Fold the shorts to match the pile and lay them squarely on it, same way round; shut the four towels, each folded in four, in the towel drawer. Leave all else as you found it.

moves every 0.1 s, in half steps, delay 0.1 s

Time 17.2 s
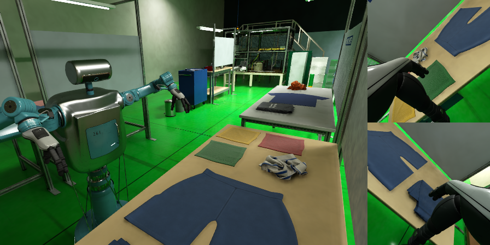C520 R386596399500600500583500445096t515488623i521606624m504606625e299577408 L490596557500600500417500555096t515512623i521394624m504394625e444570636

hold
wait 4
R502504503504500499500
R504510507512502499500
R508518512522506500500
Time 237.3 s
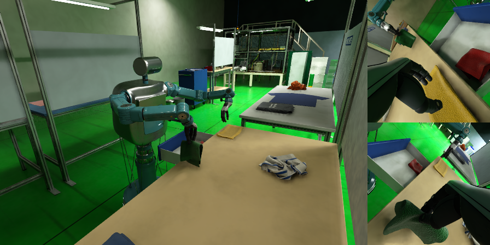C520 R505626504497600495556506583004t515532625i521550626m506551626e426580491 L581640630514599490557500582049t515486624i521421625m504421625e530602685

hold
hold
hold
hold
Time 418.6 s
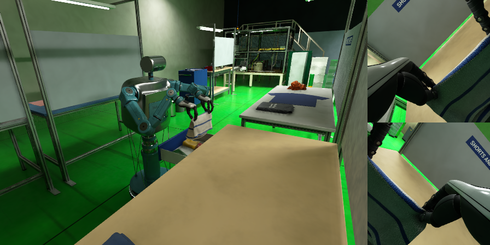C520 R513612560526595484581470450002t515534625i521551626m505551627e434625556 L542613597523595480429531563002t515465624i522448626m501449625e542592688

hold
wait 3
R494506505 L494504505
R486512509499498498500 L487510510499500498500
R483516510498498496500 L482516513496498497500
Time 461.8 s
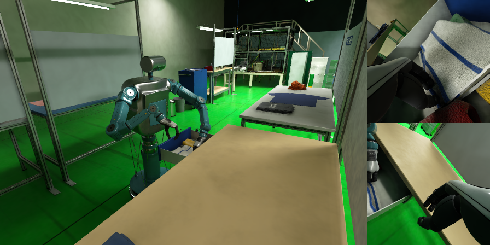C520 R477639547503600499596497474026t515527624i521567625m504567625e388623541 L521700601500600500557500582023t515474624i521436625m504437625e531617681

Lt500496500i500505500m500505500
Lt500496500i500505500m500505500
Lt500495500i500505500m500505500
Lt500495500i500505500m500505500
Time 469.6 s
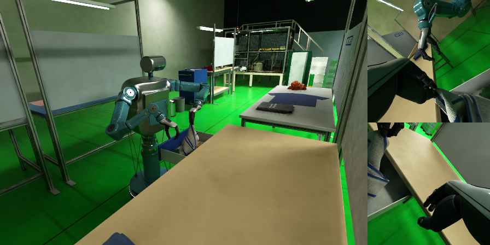C520 R477639547503600499596497474026t515527624i521567625m504567625e388623541 L510630592489596473537529588000t515463625i522449626m505452625e543588694

L497436499488490503500
L497434499488490503500e502472514
L500432500488492503500e501472517
L503432501488490503500e501474515
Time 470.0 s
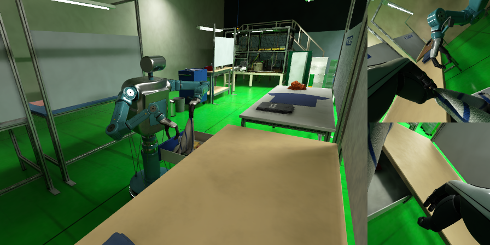C520 R477639547503600499596497474026t515527624i521567625m504567625e388623541 L510616591488593465530537588000t515463625i522449626m505452625e544583698

L501432502486490504500
L501432502486488504500
L501430502488488503500
L500432500488490503500
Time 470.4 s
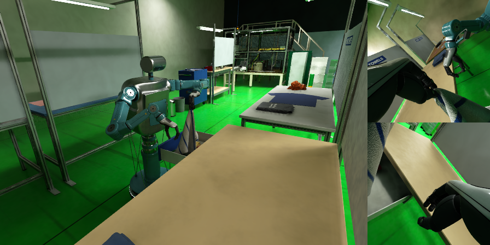C520 R477639547503600499596497474026t515527624i521567625m504567625e388623541 L510601591489589455522546586000t515462624i522449626m505452625e544578701

L502432499486490504500
L503432501486488504500
L503430501487488502500
L502430499487490502500e498474505
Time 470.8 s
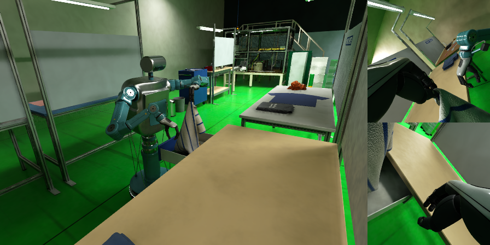C520 R477639547503600499596497474026t515527624i521567625m504567625e388623541 L510587591491584447514554583000t514462624i522449626m505452625e543575703

L502432499487490502500
L503432501487488502500
L503432501489488501500
L504432500491488500500
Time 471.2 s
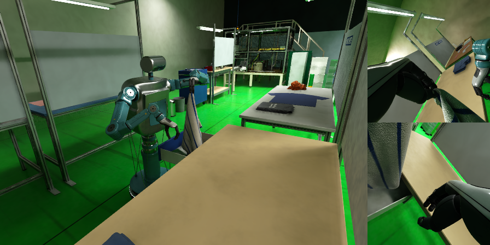C520 R477639547503600499596497474026t515527624i521567625m504567625e388623541 L511572591495579439507561579000t514462624i522449626m504452625e543570704

L507432501491488500500
L508432503489488501500
L508432503489488501500e496474502
L510432502489488501500e494468501
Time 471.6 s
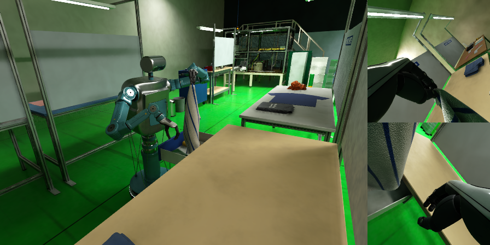C520 R477639547503600499596497474026t515527624i521567625m504567625e388623541 L513557591500574433500567574000t514462624i522449626m504452625e542565703

L512434503489488501500
L515436504491488500500
L519440502491488500500
L523444502491488500500
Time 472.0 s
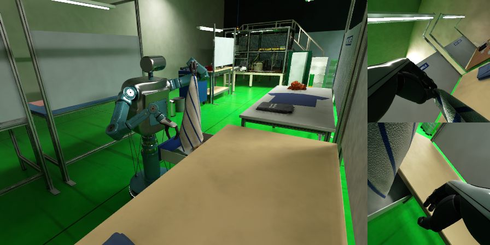C520 R477639547503600499596497474026t515527624i521567625m504567625e388623541 L516543591506570429494572570000t514462624i522449626m504452625e541559702

L527452505493488499500
L529460506495490498500
L529466504495490498500
L529470504496492500500
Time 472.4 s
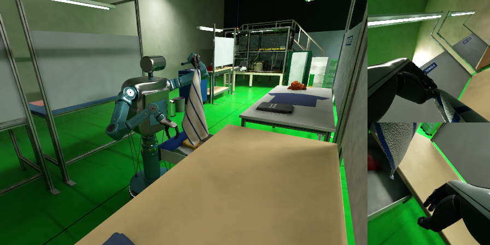C520 R477639547503600499596497474026t515527624i521567625m504567625e388623541 L522534592513566426489575565000t514462624i522449626m504452625e540556702

L524474504496492500500
L522478505497494499500
L519484502497494499500
L512490501
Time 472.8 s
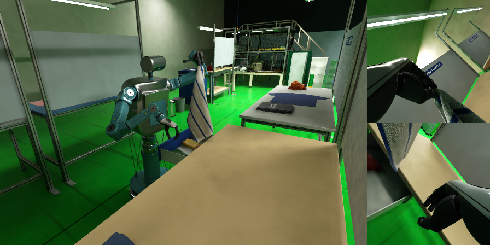C520 R477639547503600499596497474026t515527624i521567625m504567625e388623541 L527528593517564425486576563000t514462624i522449626m504452625e540554702

hold
hold
hold
hold
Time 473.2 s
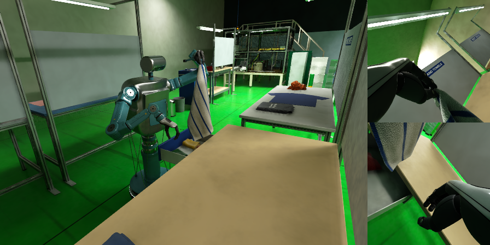C520 R477639547503600499596497474026t515527624i521567625m504567625e388623541 L528527593517564425485577562000t514462624i522449626m504452625e539554702

hold
hold
hold
hold
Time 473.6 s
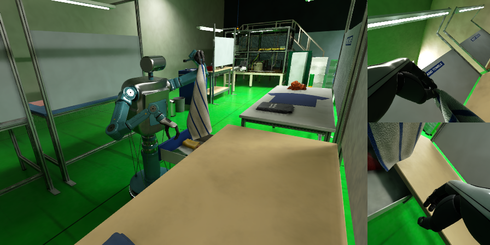C520 R477639547503600499596497474026t515527624i521567625m504567625e388623541 L528527593517564425485577562000t514462624i522449626m504452625e539554702

hold
hold
hold
hold
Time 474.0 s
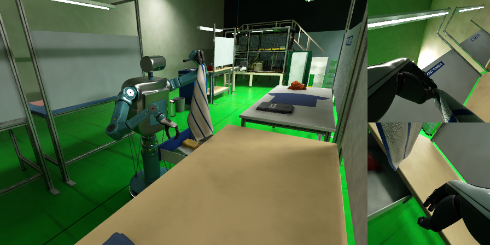C520 R477639547503600499596497474026t515527624i521567625m504567625e388623541 L528528593517564425485577562000t514462624i522449626m504452625e539554702

hold
hold
hold
hold
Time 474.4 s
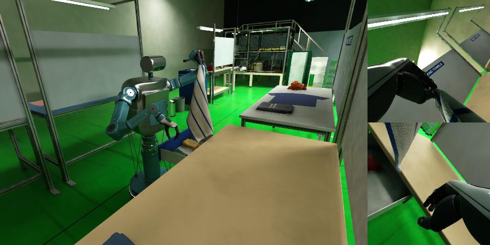C520 R477639547503600499596497474026t515527624i521567625m504567625e388623541 L528527593517564425485577562000t514462624i522449626m504452625e539554702

hold
hold
hold
hold
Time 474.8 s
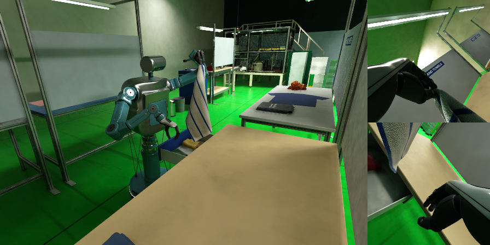C520 R477639547503600499596497474026t515527624i521567625m504567625e388623541 L528527593517564425485577562000t514462624i522449626m504452625e539554702

hold
hold
hold
hold
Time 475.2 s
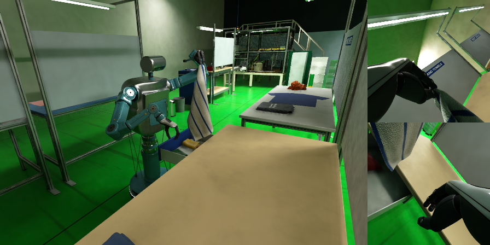C520 R477639547503600499596497474026t515527624i521567625m504567625e388623541 L528527593517564425485577562000t514462624i522449626m504452625e539554702

hold
hold
hold
hold
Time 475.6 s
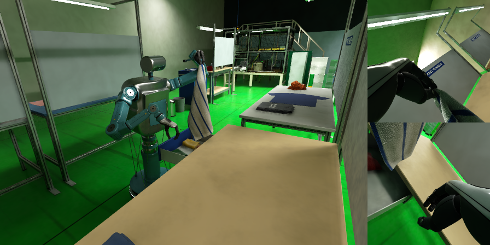C520 R477639547503600499596497474026t515527624i521567625m504567625e388623541 L528527593517564425485577562000t514462624i522449626m504452625e539554702

hold
hold
hold
hold
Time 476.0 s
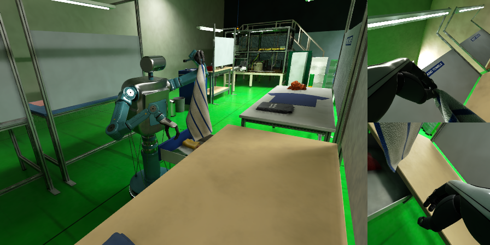C520 R477639547503600499596497474026t515527624i521567625m504567625e388623541 L528528593517564425485577562000t514462624i522449626m504452625e539554702

hold
hold
hold
hold
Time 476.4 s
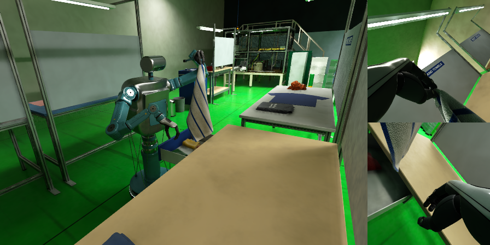C520 R477639547503600499596497474026t515527624i521567625m504567625e388623541 L528528593517564425485577562000t514462624i522449626m504452625e539554702

hold
hold
hold
hold
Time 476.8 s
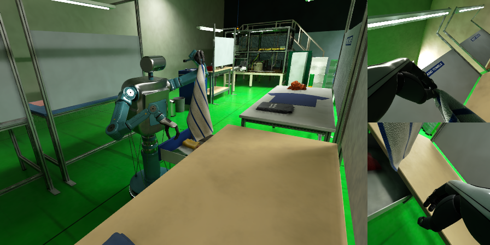C520 R477639547503600499596497474026t515527624i521567625m504567625e388623541 L528527593517564425485577562000t514462624i522449626m504452625e539554702

hold
hold
hold
hold
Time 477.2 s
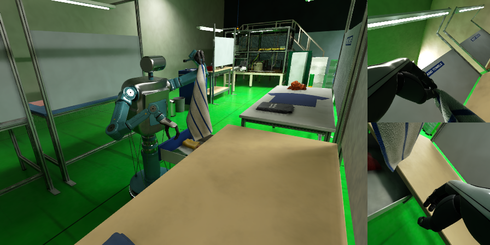C520 R477639547503600499596497474026t515527624i521567625m504567625e388623541 L528527593517564425485577562000t514462624i522449626m504452625e539554702

hold
hold
hold
hold
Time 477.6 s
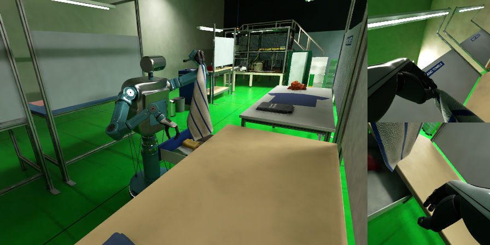C520 R477639547503600499596497474026t515527624i521567625m504567625e388623541 L528527593517564425485577562000t514462624i522449626m504452625e539554702

hold
hold
hold
hold
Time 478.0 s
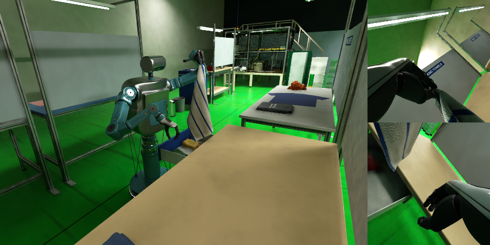C520 R477639547503600499596497474026t515527624i521567625m504567625e388623541 L528527593517564425485577562000t514462624i522449626m504452625e539554702

hold
hold
R502500508500496500500t500499500i500501500m500501500 L504500503
R503500516500490500500t500496500i500504500m500504500 L504500505
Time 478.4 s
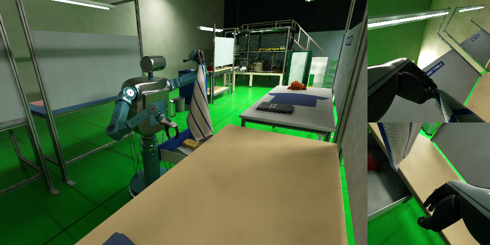C520 R477639547503600499597497474026t515527624i521567625m504567625e388623541 L528528593517564425485577562000t514462624i522449626m504452625e539554702

R507502523500486500500 L508500507
R508502527500484500500 L508500507
R509504529500482500500 L511500508500498500500
R508506531500480500500 L511500510
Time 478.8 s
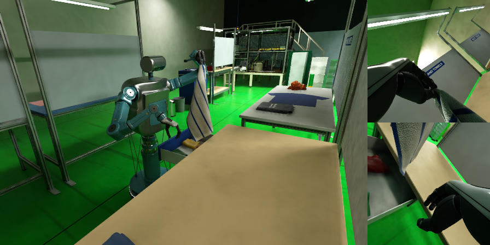C520 R478639552503600499599497484033t515523624i521571625m504571625e389624541 L529528594518564425485577562000t514462624i522449626m504452625e540554703

R510510535500478500500 L511500510
R512512539502476499500 L514498511500498500500e497496512
R512514539502474499500 L517498512
R512516539500472500500 L515498513500498500500
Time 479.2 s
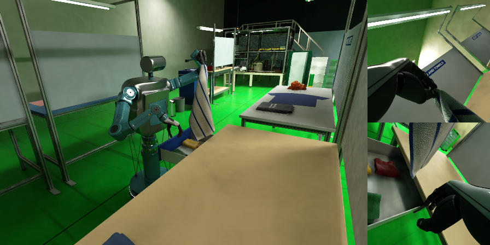C520 R480641560503600500600497501033t515523624i521571625m504571625e391625542 L532527597519564426484577562000t514462624i522449626m504452625e539555706

R512518539500472500500 L515500513500498500500
R514520538500472500500 L515500513
R513522536500474500500 L517500512500498500500
R513522536500474500500 L517500512
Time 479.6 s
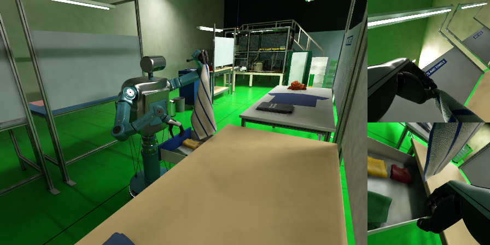C520 R483645568503600500598497521033t515523624i521571625m504571625e395627543 L536527599520564426484577562000t514462624i522449626m504452625e539556708

R514524535500472500500 L514500511500498500500
R515528537500472500500 L514500511
R516532539501474502500 L517500512502498499500
R517536541499474503500 L517500512500496500500
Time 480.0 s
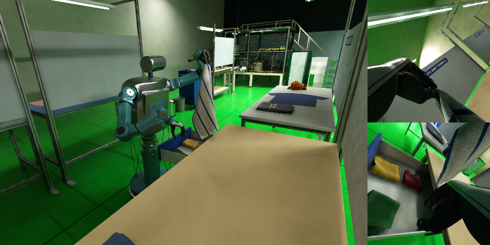C520 R486651575503600501592497540033t515523624i521571625m504571625e399629545 L539528602521564426483577562000t514462624i522449626m504452625e539557711

R516542539498472501500 L517500512
R514546535498472501500 L516500510500498500500
R514548529499474503500 L514498511
R511552523499474503500 L515498513500498500500
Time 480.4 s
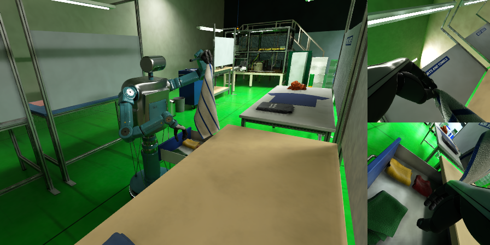C520 R489660583501600500582499558033t515523624i521571625m504571625e404632548 L542528604522564427482577562000t514462624i522449626m504452625e539557713

R507558514500478500500 L517500512
R502562508500484500500 L517500512500498500500
R500566504500490500500 L514500511
R499568503 L512498512
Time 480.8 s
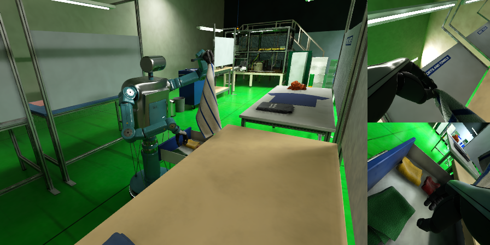C520 R490672586500600500573500569033t515523624i521571625m504571625e406634551 L546528607523564427481576562000t514462624i522449626m504452625e539558715

R501564502500498500500 L512498512
R500556500500498500500 L511500510500498500500
R500548500 L511500508
R500544500 L510500506
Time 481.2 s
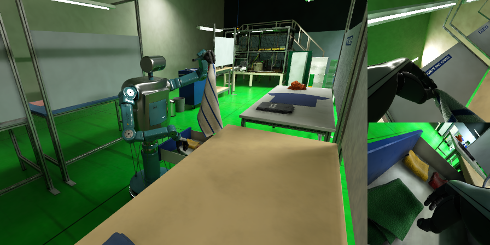C520 R490685586500600500571500570033t515523624i521571625m504571625e405637555 L548527609524564427480576561000t514462624i522449626m504452625e539559716

R500536500500498500500 L509500505
R500528500 L507500506
R500518500
hold
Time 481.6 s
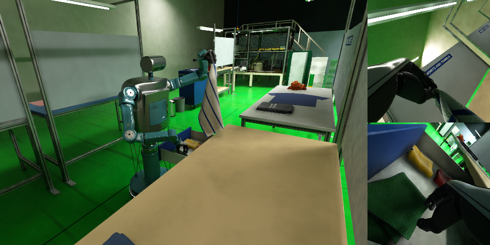C520 R490692586500600500570500571033t515523624i521571625m504571625e405639557 L550527610524564427480576561000t514462624i522449626m504452625e539560717

hold
hold
hold
hold
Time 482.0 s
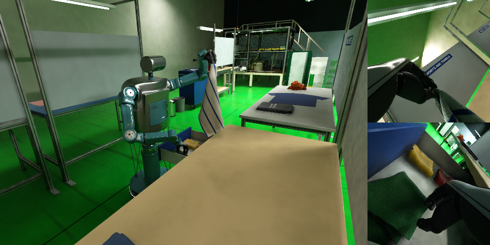C520 R490693587500600500570500571033t515523624i521571625m504571625e405639557 L550527610524564427480576561000t514462624i522449626m504452625e539560717

R500498500
R500496500
hold
hold
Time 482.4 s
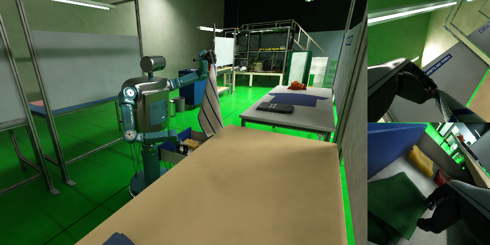C520 R490692587500600500570500571033t515523624i521571625m504571625e405639557 L550527610524564427480576561000t514462624i522449626m504452625e539560717

hold
hold
hold
hold
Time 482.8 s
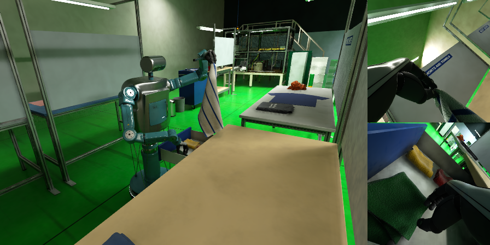C520 R490692587500600500570500571033t515523624i521571625m504571625e405639557 L550527610524564427480576561000t514462624i522449626m504452625e539560717

hold
hold
hold
hold
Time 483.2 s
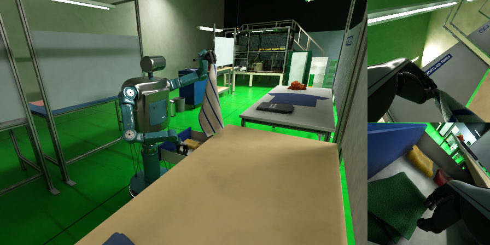C520 R490692586500600500570500571033t515523624i521571625m504571625e405639557 L550527610524564427480576561000t514462624i522449626m504452625e539560717

hold
hold
hold
hold
